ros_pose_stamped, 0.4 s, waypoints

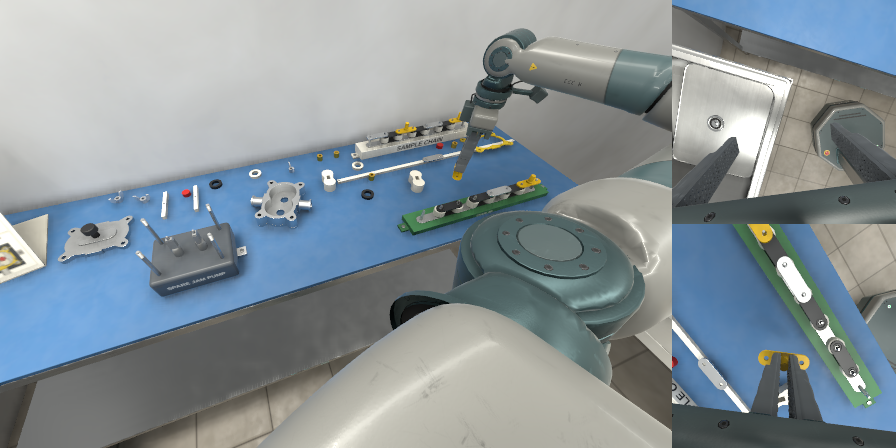R 292 -692 95, 0 -1 -100, -38 92 -1, 10. L 451 474 307, 0 0 -100, 0 -100 0, 128. Base. Head -44 49. Camera 108 -55 532, 46 -45 -76, -70 -72 0
right_pose: {position: {x: 0.2918, y: -0.6915, z: 0.0948}, orientation: {x: -0.195, y: 0.981, z: -0.003, w: 0.001}}
right_gripper: {position: 0.0104}
left_pose: {position: {x: 0.4508, y: 0.4739, z: 0.3075}, orientation: {x: 1.000, y: 0.001, z: -0.001, w: 0.000}}
left_gripper: {position: 0.1280}
base: {forward: 0.0000, left: 0.0000, turn_left: 0.000}
head: {pan: -0.773, tilt: 0.863}

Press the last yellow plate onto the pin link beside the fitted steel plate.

right_pose: {position: {x: 0.2446, y: -0.6555, z: 0.0957}, orientation: {x: 0.121, y: 0.993, z: -0.003, w: 0.000}}
right_gripper: {position: 0.0000}
left_pose: {position: {x: 0.4509, y: 0.4736, z: 0.3067}, orientation: {x: 1.000, y: 0.001, z: -0.001, w: 0.000}}
base: {forward: 0.0003, left: 0.0000, turn_left: 0.000}
head: {pan: -0.770, tilt: 0.863}
